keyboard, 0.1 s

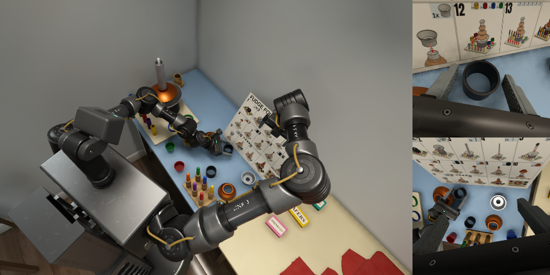R 305 779 534, -3 97 23, 77 17 -61, 110. L 165 1092 649, 80 59 12, 14 0 -99, 71. Base. Camera 1867, 3 83 55, 100 -4 0

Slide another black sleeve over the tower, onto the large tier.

L> x25
